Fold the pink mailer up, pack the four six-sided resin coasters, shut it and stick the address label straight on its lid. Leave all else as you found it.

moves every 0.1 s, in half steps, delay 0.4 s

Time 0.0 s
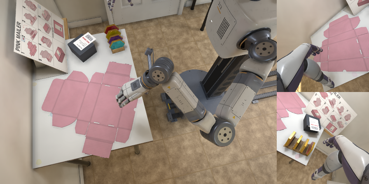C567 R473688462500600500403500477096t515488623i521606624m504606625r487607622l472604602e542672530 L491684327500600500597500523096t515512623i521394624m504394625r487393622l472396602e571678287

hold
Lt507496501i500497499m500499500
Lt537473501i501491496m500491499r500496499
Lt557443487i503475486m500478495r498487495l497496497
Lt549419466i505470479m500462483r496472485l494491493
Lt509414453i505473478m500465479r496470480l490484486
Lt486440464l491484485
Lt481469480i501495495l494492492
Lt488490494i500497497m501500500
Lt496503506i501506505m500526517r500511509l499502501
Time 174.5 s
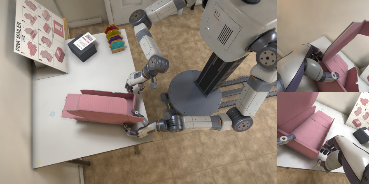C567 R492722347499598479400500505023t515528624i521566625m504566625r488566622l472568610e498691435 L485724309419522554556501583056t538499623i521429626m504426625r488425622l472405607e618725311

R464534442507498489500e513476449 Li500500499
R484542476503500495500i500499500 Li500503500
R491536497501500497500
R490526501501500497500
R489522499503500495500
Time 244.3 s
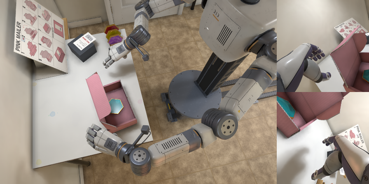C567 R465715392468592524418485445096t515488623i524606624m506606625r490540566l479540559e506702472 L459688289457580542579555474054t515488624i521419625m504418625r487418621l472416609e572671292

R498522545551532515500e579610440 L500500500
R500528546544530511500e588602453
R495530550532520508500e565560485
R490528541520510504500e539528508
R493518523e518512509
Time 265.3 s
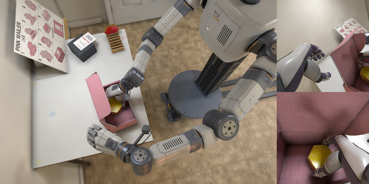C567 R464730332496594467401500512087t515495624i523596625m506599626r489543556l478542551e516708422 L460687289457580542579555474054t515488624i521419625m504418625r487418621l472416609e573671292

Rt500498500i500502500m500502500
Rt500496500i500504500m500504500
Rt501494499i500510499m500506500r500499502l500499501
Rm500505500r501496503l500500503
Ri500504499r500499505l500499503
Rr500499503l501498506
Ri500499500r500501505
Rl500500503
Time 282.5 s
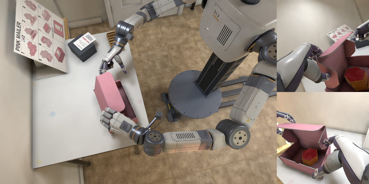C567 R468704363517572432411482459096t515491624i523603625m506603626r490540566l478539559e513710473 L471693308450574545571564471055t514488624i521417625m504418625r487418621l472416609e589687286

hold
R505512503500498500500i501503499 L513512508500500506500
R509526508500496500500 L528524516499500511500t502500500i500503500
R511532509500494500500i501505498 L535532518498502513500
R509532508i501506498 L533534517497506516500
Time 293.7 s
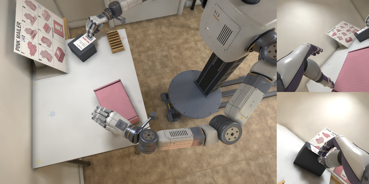C567 R426719438445562444457421456001t516539624i523555625m507556625r490540564l479539558e533698512 L463698307443575534564567462096t515512623i521395624m504393626r487393622l472395602e584690291

Rt501509497m499494498l500501499
Rt501510496i499495498r500501498l500500499
Rt502511496i499494497m500493497l500500499
Rt502512496r500501498l500500498
Ri499493498m500492497
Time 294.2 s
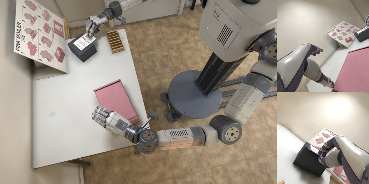C567 R426719438444561444457421456001t515540624i524555625m506556625r490541561l479540555e533698512 L463698307443575534564567462096t515512623i521395624m504393626r487393622l472395602e584690291

Rt501513495m499491496r499500498
Rt501513495i498492497l500501499
Rt502515494i498491496m499490495
R499498498
R500476500r500501499l500500499
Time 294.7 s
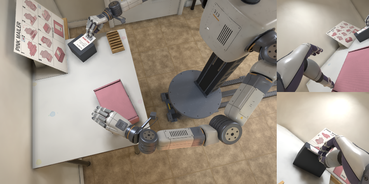C567 R426718438444561444458421456000t516541623i524555625m507556625r490542558l478541553e533698512 L463698307443575534564567462096t515512623i521395624m504393626r487393622l472395602e584690291

R500456500
R502440499
R502428499
R503416495500502500500
R509412476501506497500
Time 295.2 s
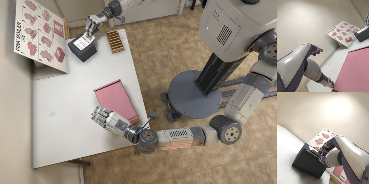C567 R426717437445561444457421456000t515543623i524554625m506554625r489542557l478541552e533696513 L463698307443575534564566462096t515512623i521395624m504393626r487393622l472395602e584690291

R524416444504510494500
R538432416506514494500
R544446402507516496500
R544468397507516496500e456496468
R545482393505514496500
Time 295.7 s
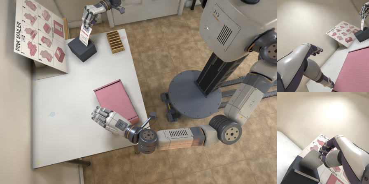C567 R427696434444563446455422457000t516543623i524554624m506554624r490543557l478541551e530682520 L463698307443575534564566462096t515512623i521395624m504393626r487393622l472395602e584690291

R546494390505512496500i497491497r500500499
R548500390504512499500
R548508390502512499500
R548514390499510503500e467582393
R546518390499510503500
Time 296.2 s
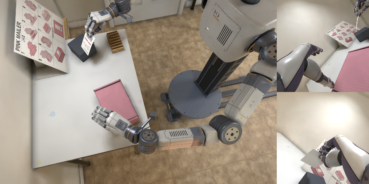C567 R437686411441568456446426459000t516543623i524554624m506554624r490543557l478541551e519675515 L463698307443575534564566462096t515512623i521395624m504393626r487393622l472395602e584690291

R545520393497508503500
R545522393497508503500
R545522393497508505500e506558382
R547522392496508506500e510548383
R547520392496506506500e517540385
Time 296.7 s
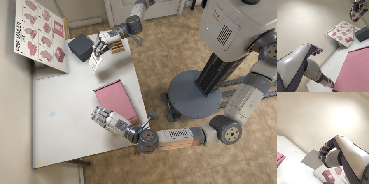C567 R449689380437568463443427464000t515543623i522554625m506553624r490543556l478541551e509696489 L463698307443575534564566462096t515512623i521395624m504393626r487393622l472395602e584690291

R546518395496504506500e522532388
R547512392496504506500e524522387
R544508402497504503500e523510396
R537504414498504501500e512494414
R524500444e505488444
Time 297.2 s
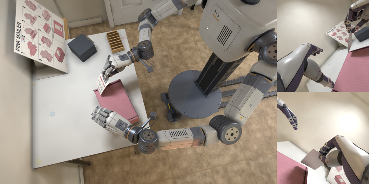C567 R461694352431564465444423470000t515543623i522554625m506553624r490543556l478541551e511710458 L463698307443575534564566462096t515512623i521395624m504393626r487393622l472395602e584690291

R511500475e500494475
hold
hold
hold
Rt502513495i499490495m500493497
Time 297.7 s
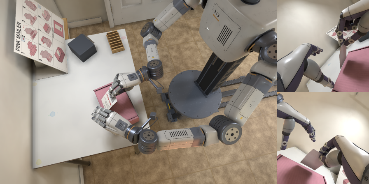C567 R469695332429562466444421473000t515543623i522554625m506553624r490543556l478541551e514712435 L463698307443575534564567462096t515512623i521395624m504393626r487393622l472395602e584690291

hold
R505512503499498503500
R513534508498492507500
R523550513497490509500
R528550516495492510500
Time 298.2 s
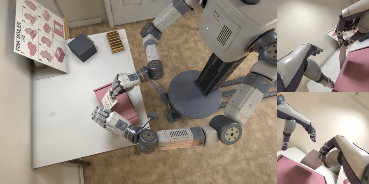C567 R469695332429562466444421473000t515543623i523553625m506553624r490543556l478541551e514712434 L463698307443575534564567462096t515512623i521395624m504393626r487393622l472395602e584690291

R528544514495496510500 L492500515
R525540511496500508500e516516522 L479502540
R518536509499500503500 L465504568e475498519
R511530507503500495500 L456502586e466496524
R506526504506500487500 L458510583e465500528
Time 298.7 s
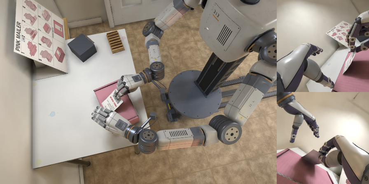C567 R474704334427556460451417472000t516543623i524553624m507554625r490543556l478541551e517716441 L463698307443575534564567462096t515512623i521395624m504393626r487393622l472395602e584690291

R505522503510500480500 L469528565
R503516501509500482500 L483540537
R502508499 L492536515
L501528502
L508526493497500497500
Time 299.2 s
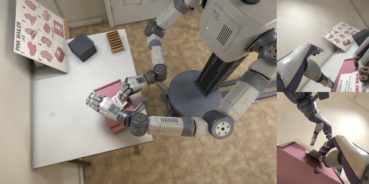C567 R477712336428557461450418472000t516543623i524553624m507554625r490543556l478541551e520719444 L455699324443575534564566462096t515512623i521395624m504393626r487393622l472395602e577690296

R502500499 L510522492496500495500
hold
hold
Lt500508498
Lt500509497
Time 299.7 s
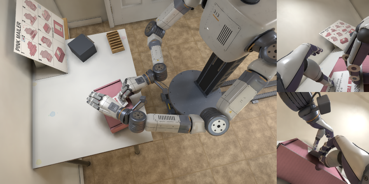C567 R478714336433564463444423469000t516543623i524553624m507554625r490543556l478541551e520719444 L454708328444576533565565461096t515509624i521395624m504393626r487393622l472395602e576694300

L499508498t499510497
L496492501503500503500t499512496
L496476499504500505500t499513496
L505476484504500505500t500507498
L522486463t500498501
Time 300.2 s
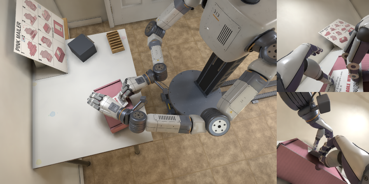C567 R478715336433564463444423469000t515543623i524553624m507554625r490543556l478541551e521719444 L454708328445577533566564461096t516506625i521395624m504393626r487393622l472395602e576693300

L533498447t500495502
L533500445t500495502e532500475
Rt503513495i498492497m498492496 L523508461e522500482
L513518481
R497492499497500505500 L508524491497500497500
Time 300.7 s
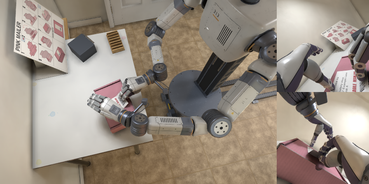C567 R478715336433564463444423469000t515543623i524552624m507554625r490543556l478541551e521719444 L456704323443575534564567462096t515516622i521395624m504393626r487393622l472395602e578693298

R495484497493500511500 L508524491496500495500
R493480498492500513500 L506516494496500495500
R493482498493500511500
R495490497496500508500 Lt499506499
Lt499507498
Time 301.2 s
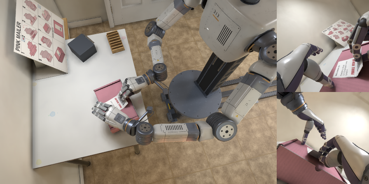C567 R478714336432563463445423469000t515542623i524552624m505554625r490543556l478541551e520719444 L460707316443575534565566462096t515512623i521395624m504393626r487393622l472395602e582694295

R499500498 Lt499508498
Lt499509497
Lt498510497
Lt498511497
Lt498511496
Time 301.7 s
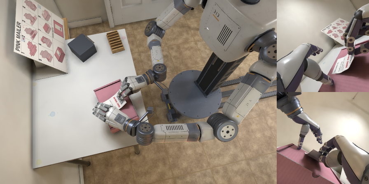C567 R477710335427556460451417473000t515543623i524553625m505553625r490543556l478541551e520719444 L461708315445577532566564461096t516507625i521395624m504393626r487393622l472395602e583694294

R497502499 Lt498512496
hold
Lt498511496
Ri497491496
Lt499511496
hold
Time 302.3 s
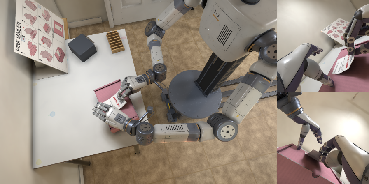C567 R477710335427556460451417473000t515543623i524553625m505553625r490543556l478541551e520719444 L461708315445577532566564461096t515510624i521395624m504393626r487393622l472395602e583694294

R499506496501506497500
R503512495503518495500
R505518496505522490500
R506522498508514485500
R503518501506504487500 Lt498508496
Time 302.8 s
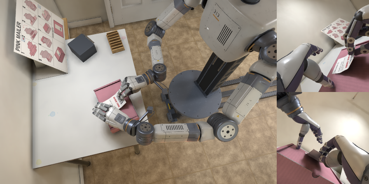C567 R476710335427556460451417473000t515543623i523553625m505553625r490543556l478541551e520719444 L461708315445577532566564461096t515512623i521395624m504393626r487393622l472395602e583693294

R500510500504500492500
Lt498507497
Rt502513495
hold
L500510500501500502500t498506498
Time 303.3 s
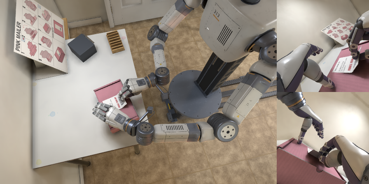C567 R478714336429563470442423476000t515542623i522553624m505553625r490543556l478541551e524721438 L461708315445577532566564461096t516514623i521395624m504393626r487393622l472395602e583693294

L501494497504500505500
L500478500504500507500t498505498
R500500500 L489476516t499502499
L477486539t501495502
L464498556t502494503
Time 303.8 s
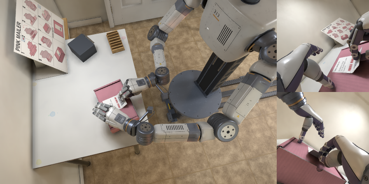C567 R478714336429564471441423475000t515542623i522553624m505553625r490543556l478541551e524721438 L461708315445577532566564461096t515514622i521395624m504393626r487393622l472395602e583693294

L458502560t501495502
L463500554e466492526
L472500543e475492519
L485510524e486500515
L494522508e495510510
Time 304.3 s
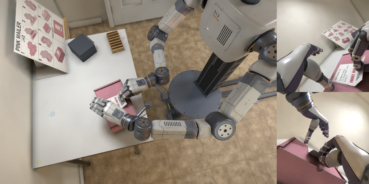C567 R478714335429564471441424475000t515542623i522553624m505553625r490543556l478541551e524721438 L457704321443575534565566462096t515515622i521395624m504393626r487393622l472395602e580693297

L500530500499500496500
L500530500496500493500
Rt501513494m500492495 L500528500
hold
hold
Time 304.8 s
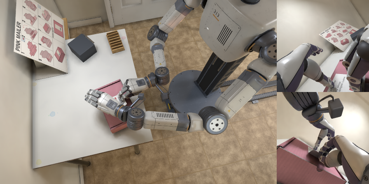C567 R478715335429564471441424475000t515542623i522553624m505553625r490543556l478541551e524721438 L451706331443575534565566462096t515513623i521395624m504393626r487393622l472395602e574693302

Lt500505499
Lt500506498
Rt500507498i499495498m500496498 L499528503500500500500
R498494501t500500501i500499500m500499500 L497538503497500499500t500507498
R497492499t500498500i500502500m500502500 L499542503497502497500t500508498
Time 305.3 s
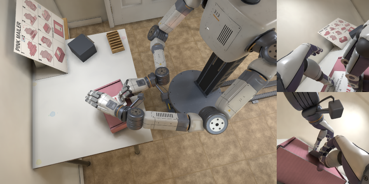C567 R478715335429564471441424475000t515542623i522553624m505553624r490543556l478541551e524721438 L452708330445578532567563461096t515509624i521395624m504393626r487393622l472395602e573691301

Rt500497499i500505500m500505500 L499542503t500509497
R497494497t499490499i500512500m500512500r500499502l500500501 Lt500511496
R497494497t499487500i501512501m500512501r500497503l501499504 Lt500513496
R505492503t499488500i501509501r500498506l501499503e497496503 Lt500514496
R522494510t499492500m501504501r500499504l501498505e501502510 Lt500514495
